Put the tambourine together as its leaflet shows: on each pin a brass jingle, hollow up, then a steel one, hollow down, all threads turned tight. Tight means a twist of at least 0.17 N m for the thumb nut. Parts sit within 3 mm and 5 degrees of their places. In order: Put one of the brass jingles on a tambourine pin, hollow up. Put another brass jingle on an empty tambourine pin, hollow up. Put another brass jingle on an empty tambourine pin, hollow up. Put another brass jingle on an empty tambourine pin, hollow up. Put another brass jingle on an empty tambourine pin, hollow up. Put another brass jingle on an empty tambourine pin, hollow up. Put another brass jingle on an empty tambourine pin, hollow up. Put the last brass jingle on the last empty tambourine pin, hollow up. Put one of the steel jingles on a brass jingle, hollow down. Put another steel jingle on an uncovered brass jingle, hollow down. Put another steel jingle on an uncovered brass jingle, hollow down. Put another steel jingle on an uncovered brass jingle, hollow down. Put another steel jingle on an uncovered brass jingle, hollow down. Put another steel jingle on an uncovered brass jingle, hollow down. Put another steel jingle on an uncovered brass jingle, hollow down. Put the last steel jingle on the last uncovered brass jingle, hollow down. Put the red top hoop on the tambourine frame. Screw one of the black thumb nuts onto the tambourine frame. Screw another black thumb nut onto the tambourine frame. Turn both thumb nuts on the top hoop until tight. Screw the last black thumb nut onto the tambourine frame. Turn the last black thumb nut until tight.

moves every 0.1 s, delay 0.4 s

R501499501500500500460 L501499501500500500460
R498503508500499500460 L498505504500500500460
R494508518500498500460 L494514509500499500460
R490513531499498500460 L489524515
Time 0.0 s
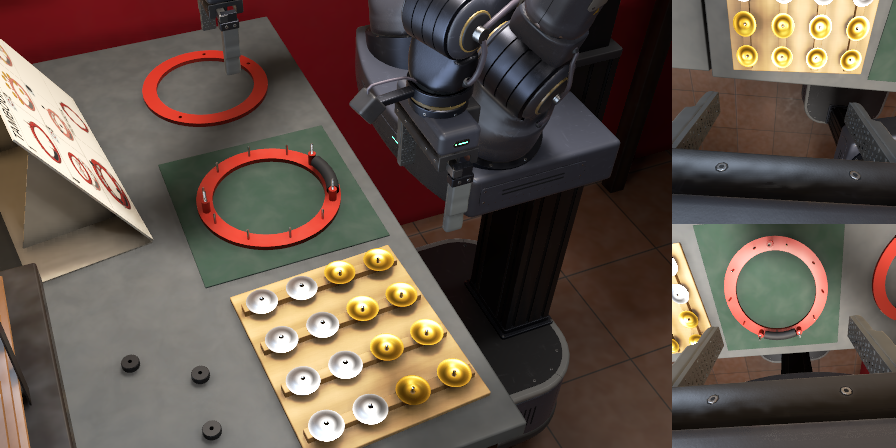C545 R457671508500600500463500593110e489598578 L524670432500600500463500593110e582593482

R487517540499497500460 L485531519499499501500
R485520547500497500468 L483537522499499501461
R483522549500497500500 L482540524
R483523550500497500500 L481542524500499500500
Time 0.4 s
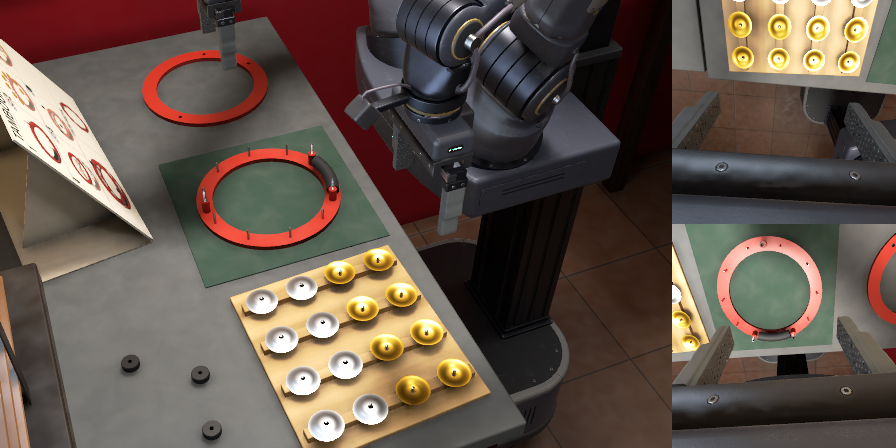C545 R455673512500600500461500592083e488598580 L523674434500600500462500593102e582593481

R483523551500497500500 L481542525
R483523551501497501500 L481543525
R483522549500497501500 L482542524500499501500
R484522549500497500500 L482542523
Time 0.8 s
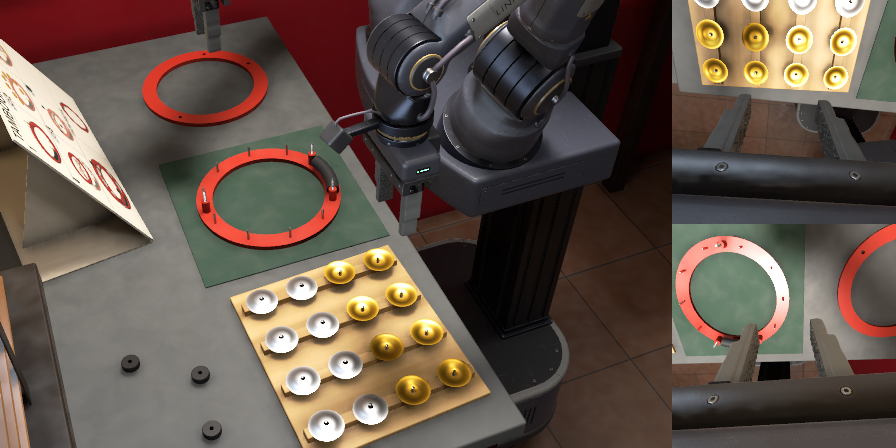C545 R448682531500600499457501590044e489597592 L515690443500600500461500592056e577593477

R484522550500498500500 L482541522500499500500
R483523550500498500500 L484539520500499500500
R483523550500497500500 L488536517
R483523549501497500500 L492530512500499501500
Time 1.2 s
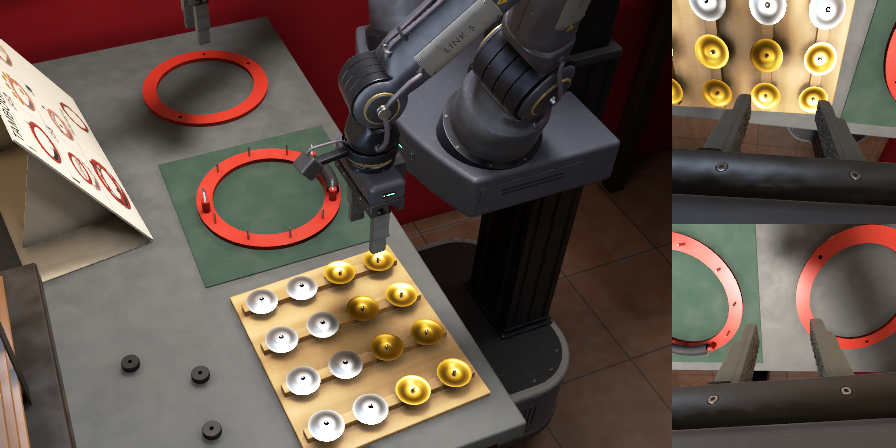C545 R441692552500600499453501588044e489597601 L507708453500600500460500591056e564595467

R484523549501497501500 L495525507
R483523550500497501500 L498516503
R484522549500497500500 L500506501
R485521547500497500500
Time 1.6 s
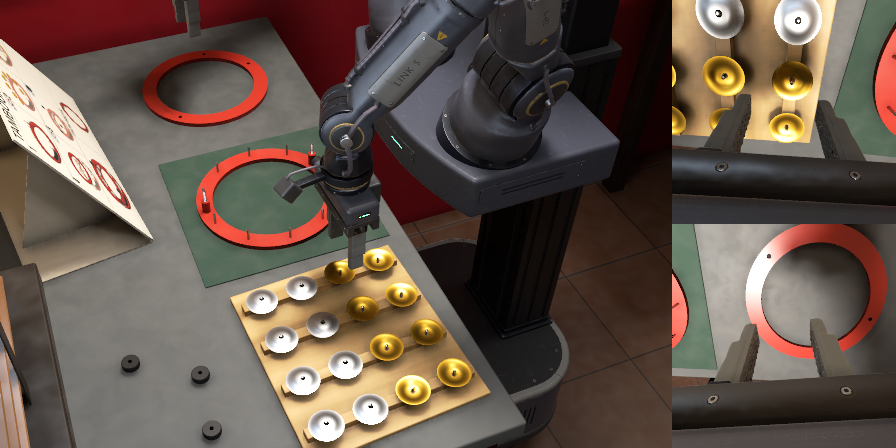C545 R433701572500600499450501587044e488598608 L501724461500600500459500591056e547601460

R486518540500497500500
R489515533
R491512526501499501500
R495507518
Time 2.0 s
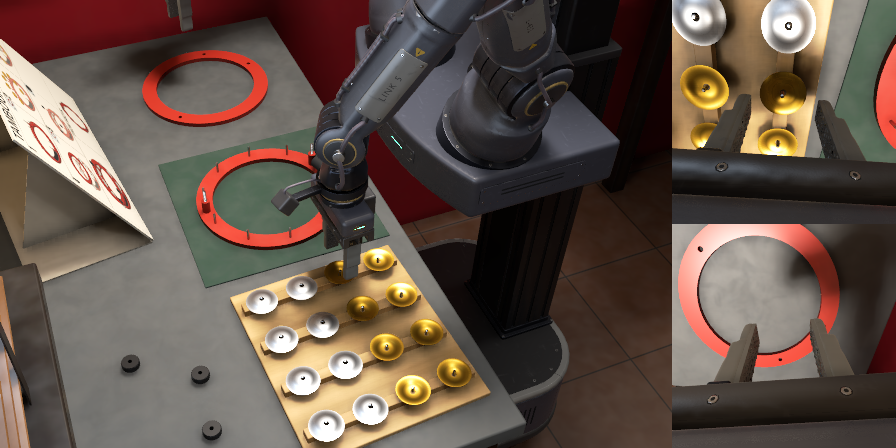C545 R426711593500600499446501584044e484602612 L500730462500600500458500591056e539604458

hold
hold
hold
hold
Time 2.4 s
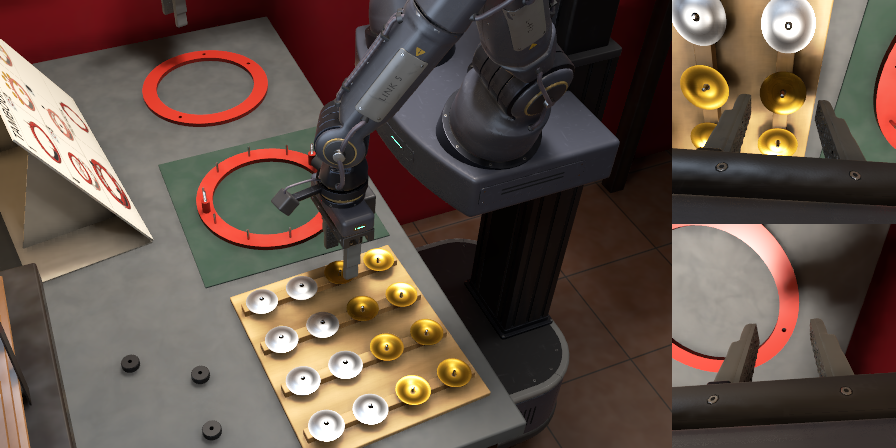C545 R422717605500600500444500583044e479606616 L499730462500600500458500591056e539604458

hold
hold
hold
hold
L501507500
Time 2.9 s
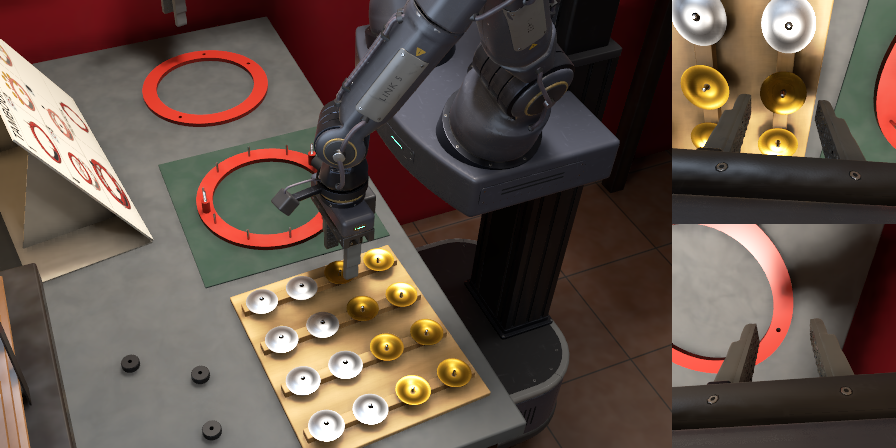C545 R421718607500600500444500583044e478606616 L499730462500600500458500591056e539604458

R501499500 L501515500
L500517500
R501499500 L500513500
L501507500
L501502500
hold
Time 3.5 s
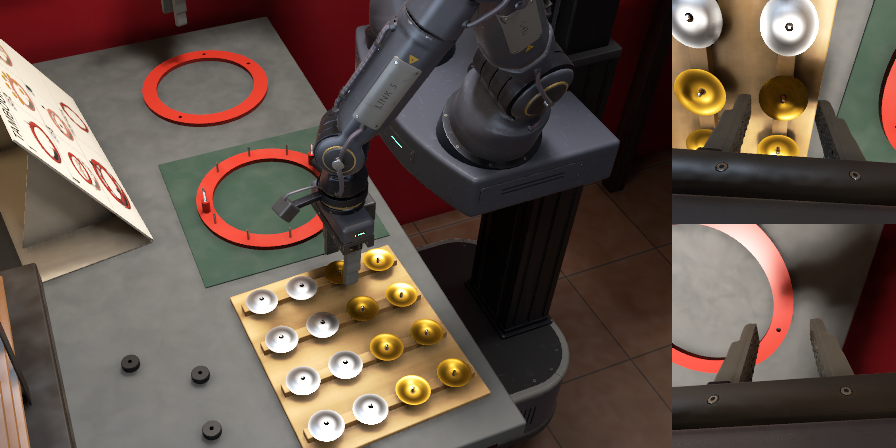C545 R421718607500600500444500583044e478606616 L500734462500600500458500591056e536605457

R501499500 L501499500500500500484
hold
hold
hold
L501498500
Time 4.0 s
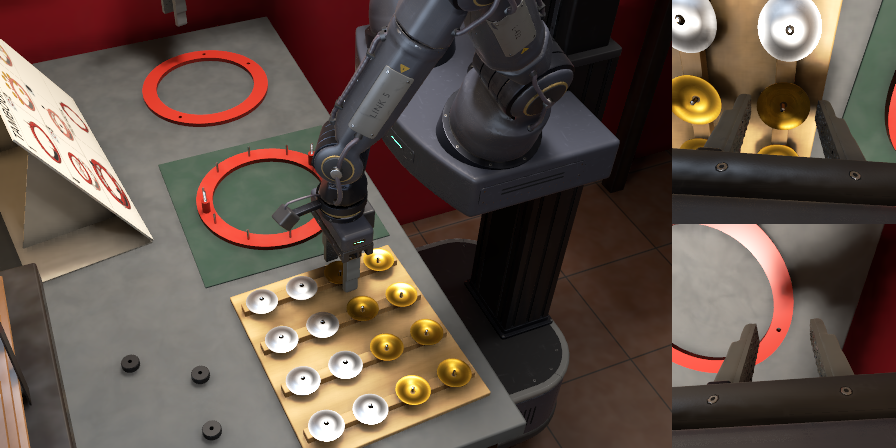C545 R421718607500600500444500583044e479606616 L499737462500600500458500591056e533607457

L501489500
L500478502500500500496
L497470512500501500500
L493469524500503500500
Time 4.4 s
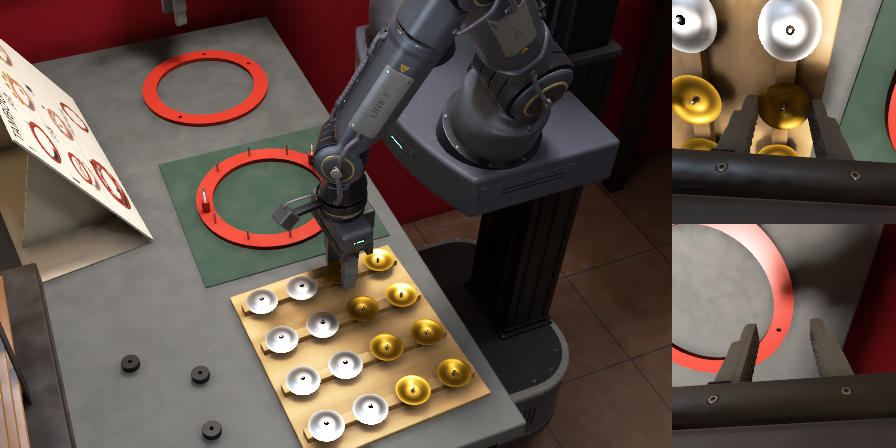C545 R421718607500600500444500583044e479606616 L499737462500600500458500591043e533607457

L488478538500504500500
L485490547500504500500
L484499551500504499500
L483500552501504500500e472504514
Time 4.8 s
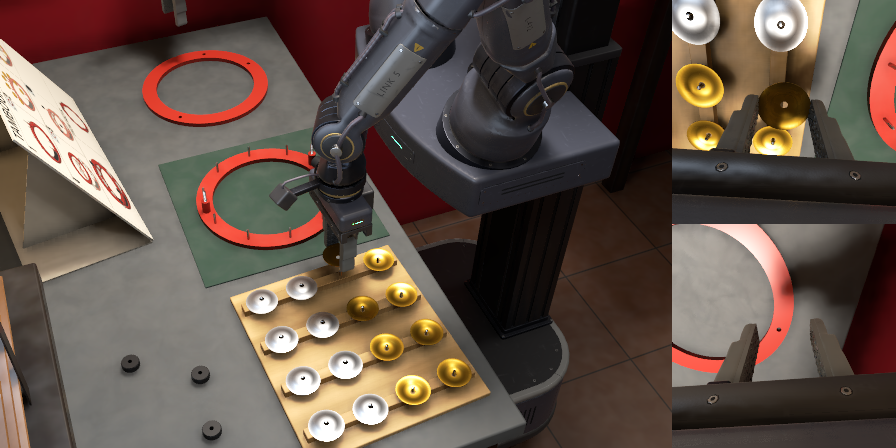C545 R421718607500600500444500583044e479606616 L498728465500600500459500591044e539603459

L484501550501504500500
L484501551501504501500
L483500551500504501500
L484500551500504500500
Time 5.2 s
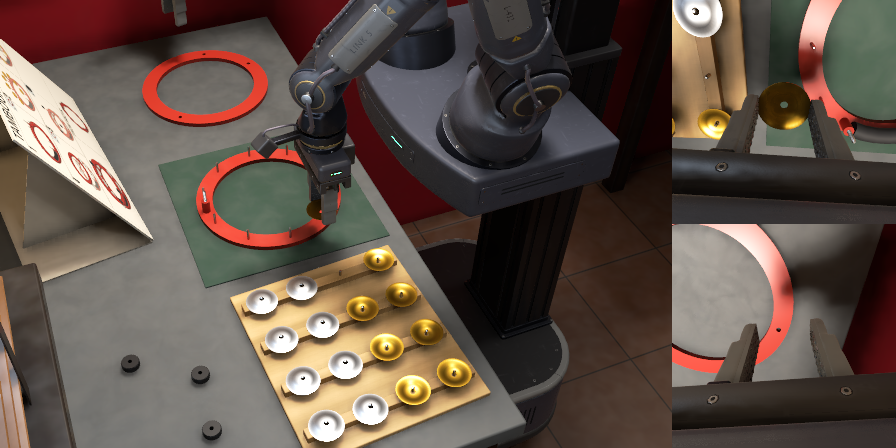C545 R421718607500600500444500583044e479606616 L493724481500600499464501593044e535601466

L484500551500504500500
L485500548501504500500
L486500544501504501500
L488500539501504501500
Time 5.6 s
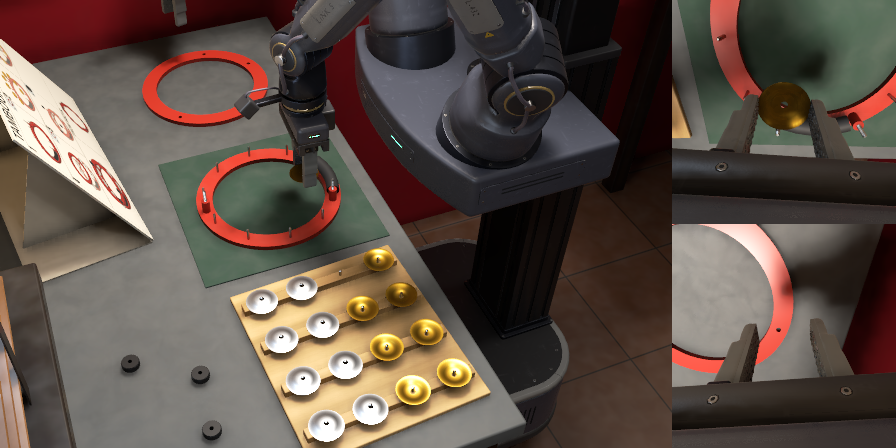C545 R421718607500600500444500583044e479606616 L484724505500600499470501595044e524603474

L490500531500504500500
L493500523500503500500
L497500512
hold
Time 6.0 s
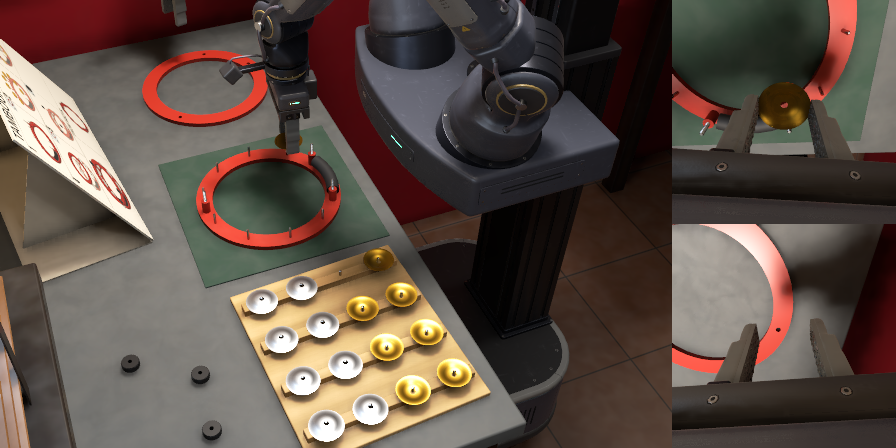C545 R421718607500600500444500583044e479606616 L478724525500600500475500597044e514606486

L501499500
hold
L501501500500501500500e497503496
L504510500
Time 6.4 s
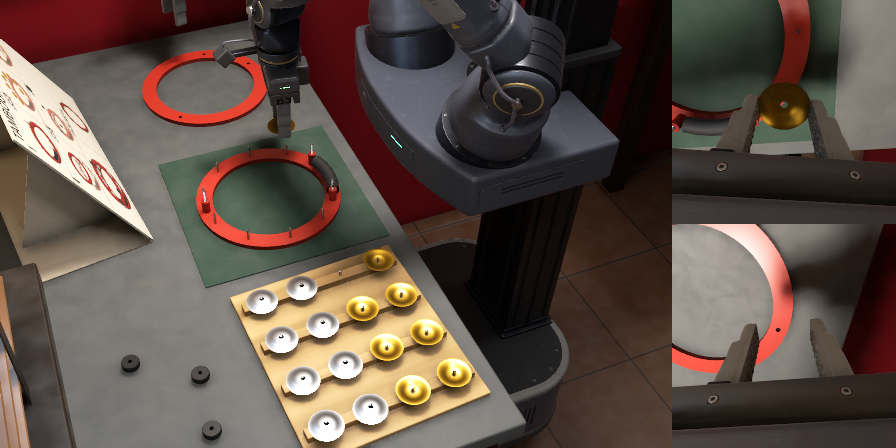C545 R421718607500600500444500583044e479606616 L475725533500600499479501598044e509608492

L507519500
L507524500
L505525500
L502523499
L501517499501500500513
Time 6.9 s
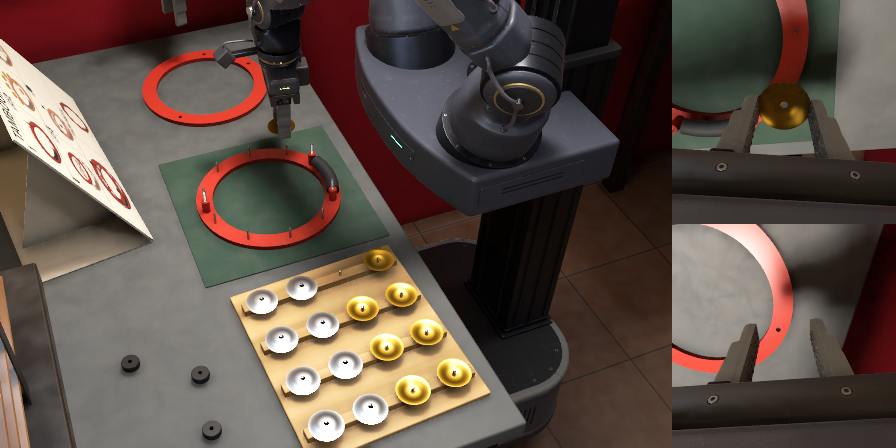C545 R421718607500600500444500583044e479606616 L475726533500600500480500598044e508609492

L501509499
hold
hold
hold
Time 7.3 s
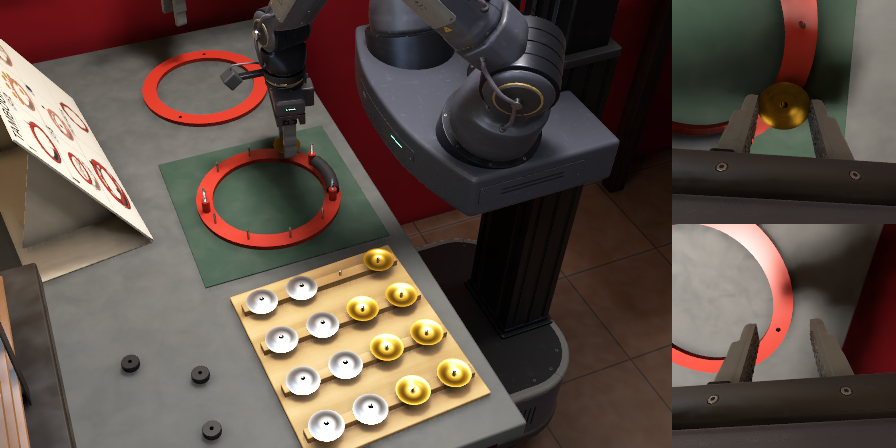C545 R421718607500600500444500583044e479606616 L477735533500600499480501598044e503614497

hold
L501497500
L501487500
L502476498
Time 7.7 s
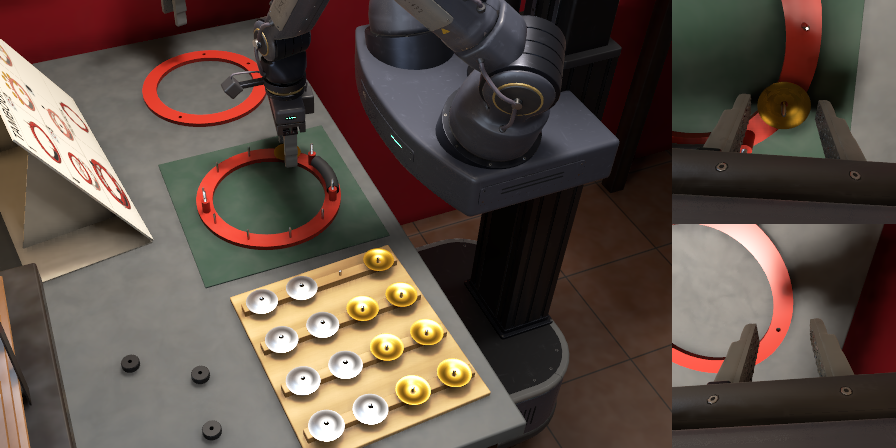C545 R421718607500600500444500583044e479606616 L477739533500600500480500598056e501615497

L506468490500498501500
L512466480500496500500
L520476467500496500500
L525490456500496500500
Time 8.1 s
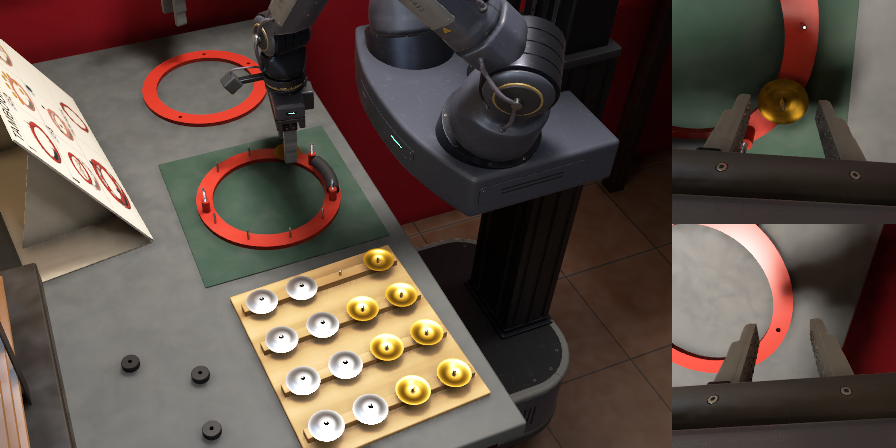C545 R421718607500600500444500583044e479606616 L477736533500600500480500598057e503614496

L528498452500496500500
L529500451499496500500
L529500451499496500500
L528500451500495500500e531494472
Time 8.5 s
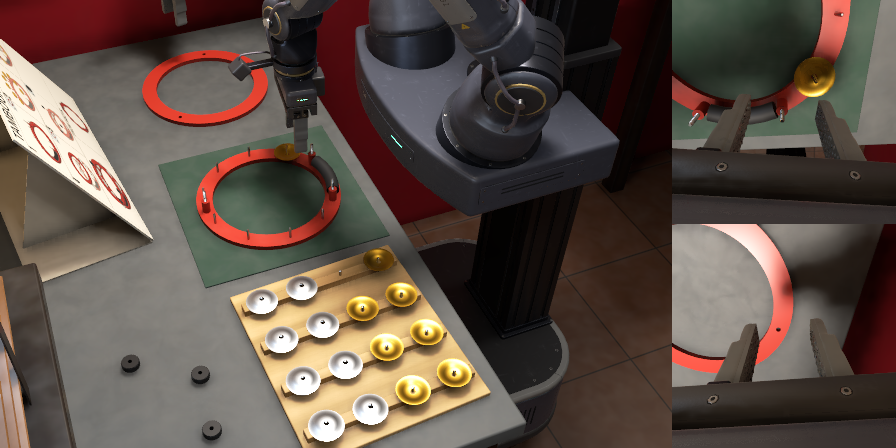C545 R421718607500600500444500583044e479606616 L483724523500600500475500597057e514605488

L528499451500495500500
L528500451500496499500
L529500451500496499500
L527501454499496500500
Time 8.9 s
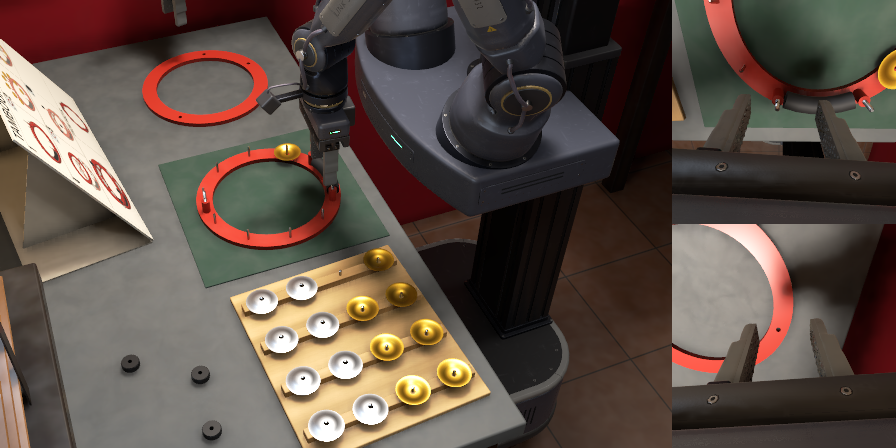C545 R421718607500600500444500583044e479606616 L494724503499600500469500595057e526600477

L525503458499496500500
L521507464499496500500
L515512474500497500500
L509514484500498500500
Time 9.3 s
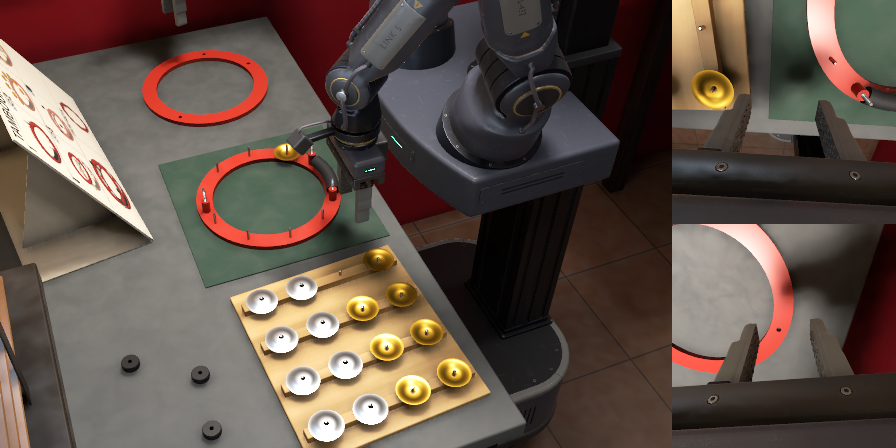C545 R421718607500600500444500583044e479606616 L506725483500600501463499593057e541599467

L505510492
hold
hold
hold
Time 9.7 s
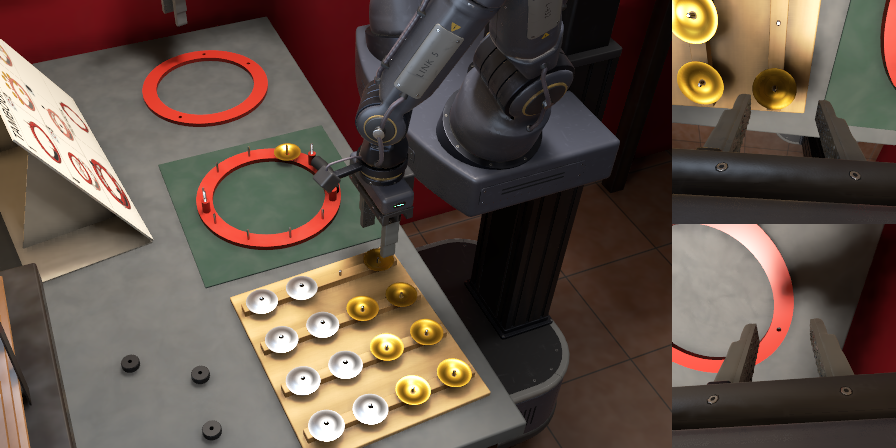C545 R421718607500600500444500583044e479606616 L513728469500600501459499591057e548599463

L501507500
L500515499499500500500
L500517500
L500514500
